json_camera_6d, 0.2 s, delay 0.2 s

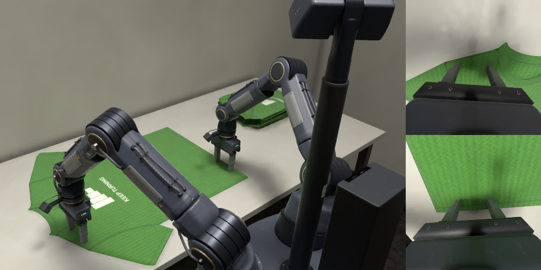R 81 110 1713, -4 87 49, -67 -39 63, 64. L -378 295 1351, -4 87 49, -67 -38 63, 65. Base. Camera 961, 4 -87 -49
{"right": {"position": [0.081, 0.110, 1.713], "rotation": [-0.745, 0.304, -0.594, -0.666, -0.392, 0.635], "gripper": 0.064}, "left": {"position": [-0.378, 0.295, 1.351], "rotation": [-0.737, 0.309, -0.601, -0.674, -0.384, 0.630], "gripper": 0.065}, "base": [0.000, 0.000, 0.000]}

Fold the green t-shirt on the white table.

{"right": {"position": [0.081, 0.116, 1.716], "rotation": [-0.745, 0.304, -0.594, -0.666, -0.393, 0.634], "gripper": 0.064}, "left": {"position": [-0.379, 0.301, 1.354], "rotation": [-0.737, 0.309, -0.601, -0.675, -0.384, 0.630], "gripper": 0.062}, "base": [0.000, 0.000, 0.000]}
